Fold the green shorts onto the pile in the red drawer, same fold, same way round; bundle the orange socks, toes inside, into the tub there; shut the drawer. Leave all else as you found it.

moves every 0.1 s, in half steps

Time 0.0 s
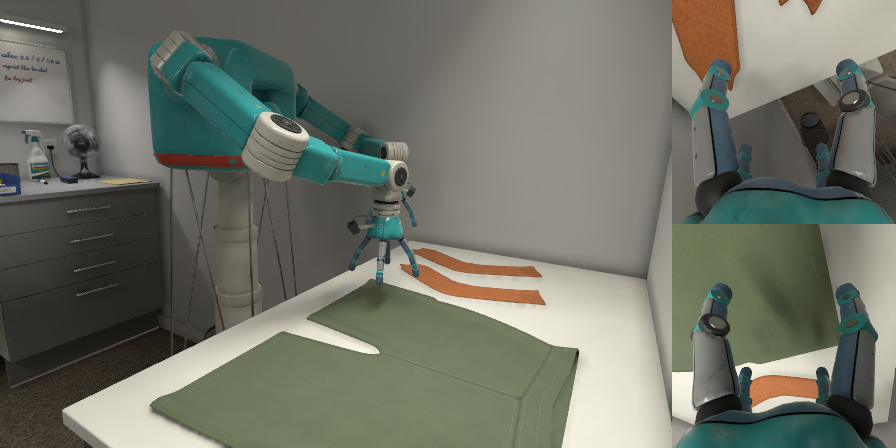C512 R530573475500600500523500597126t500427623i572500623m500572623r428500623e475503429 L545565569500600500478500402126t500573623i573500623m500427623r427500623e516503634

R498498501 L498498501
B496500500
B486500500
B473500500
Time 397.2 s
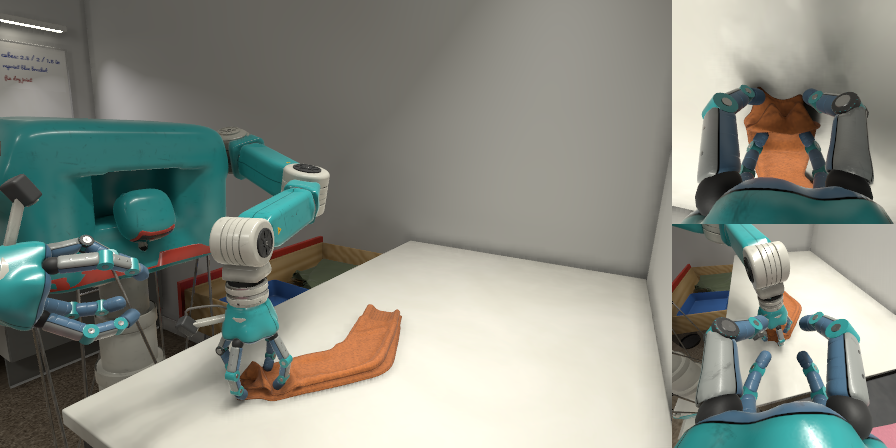C512 R446539352570527566535568435050t500468623i531500623m500531623r469500624e339541331 L474588389506600503406505534057t500535623i535500623m500464623r465500623e486525457

L500504503t500497500i497500500m500503500r504500500
Lt500492498i489500497m500511497r512500497
Lt500489497i486500496m500515496r515500495
Lt500492498i490500498m500511498r511500497
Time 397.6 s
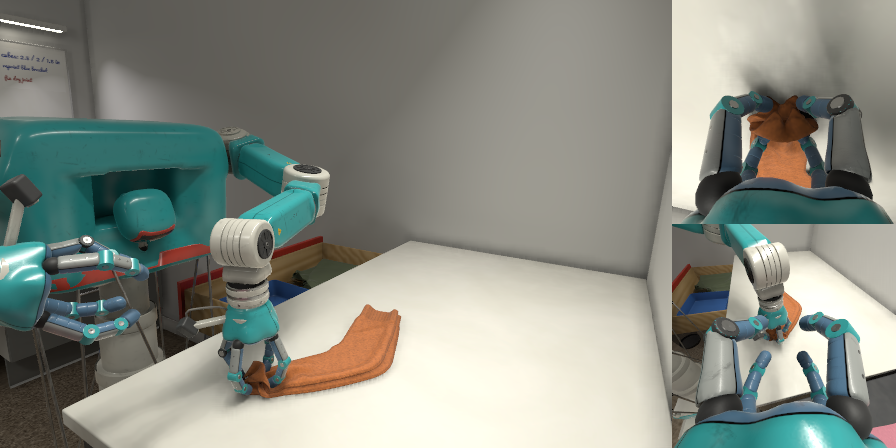C512 R446539352570527566535568435050t500468623i531500623m500531623r469500624e339541331 L474588389506600504406505534034t500524621i522500620m500477620r478500620e486526457

L498502501t500497500i496500500m500504500r504500500
L498502501i501500502m500499502r499500502
L498502501i503500502m500498502r497500502
L498504501t500501501i503500502m500497502r497500502
hold
Lt500502501i504500502m500496502r496500502
Li504500502r496500502
L498504501t500504501i506500502m500494502r494500502
Lt500506501i508500502m500492502r492500502
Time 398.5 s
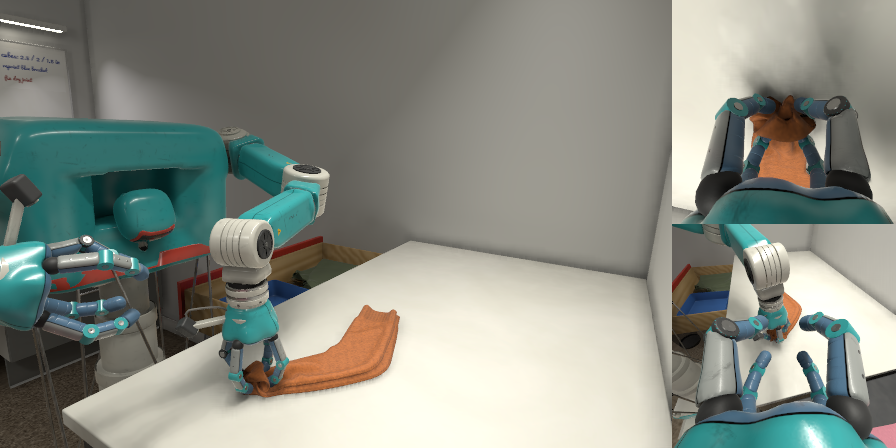C512 R446539352570527566535568435050t500468623i531500623m500531623r469500624e339541331 L474588389506600504406505534033t500524622i522500621m500478621r478500621e486526457

Lt500506501i508500502r492500502
L501504502t500505501i509500502m500492502r492500502
L501504502t500503501i506500502m500495502r495500502
Lt500498500i498500500m500502500r502500500
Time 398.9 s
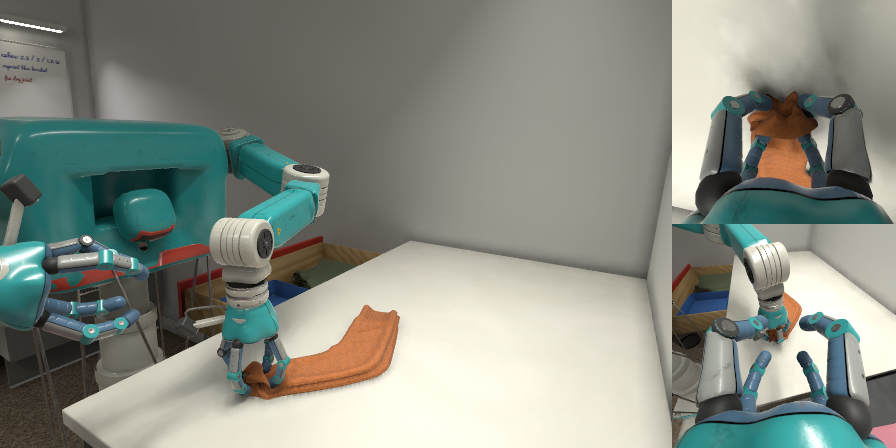C512 R446539352570527566535568435050t500468623i531500623m500531623r469500624e339541331 L474588389506600503406505534043t500529623i526500622m500472622r473500622e486526457

L500504503t500491497i488500496m500512496r513500496
Lt500485495i480500492m500520492r521500492
L498502501t500486494i480500491m500520491r521500491
Lt500489496i486500494m500515494
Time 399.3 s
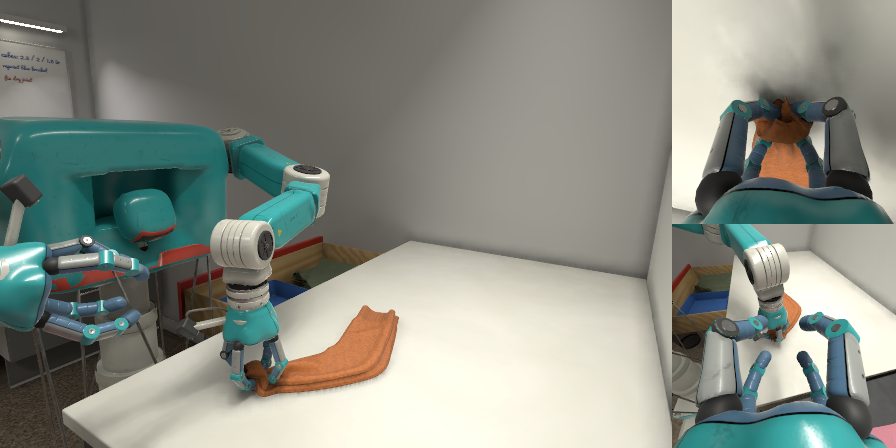C512 R446539352570527566535568435050t500468623i531500623m500531623r469500624e339541331 L474589389506600504406504534017t500517619i512500617m500486617r487500618e486526457

L498500501t500493498i490500497m500510497r511500496
Lt500496500i492500498m500508498r508500497
L500502500t500498501i494500499m500506499r506500499
Lt500500501i497500500m500503500r503500500
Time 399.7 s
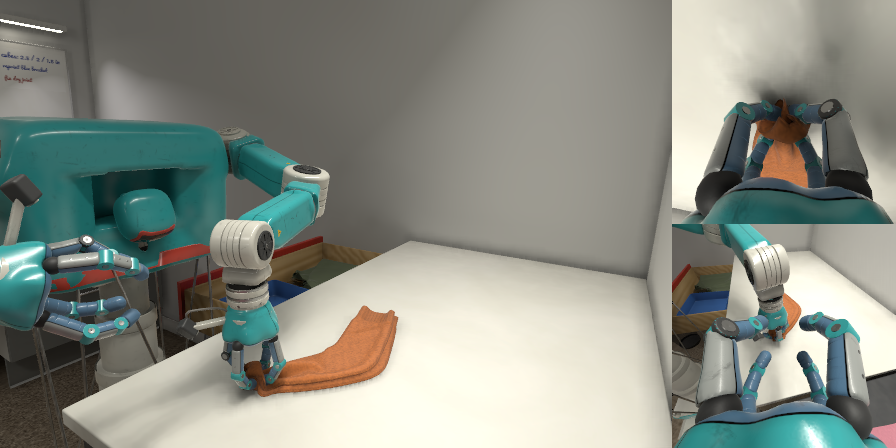C512 R446539352570527566535568435050t500468623i531500623m500531623r469500624e339541331 L474589389506600504406505534014t500515619i511500619m500487618r488500619e485526457

L500504503t500501501i499500501m500500501r501500501
L500504503t500502501i501500501m500499502r499500501
Li502500502m500498503r498500502
Lt500500501i499500500m500500501r501500500
L501504502t500499500m500501500
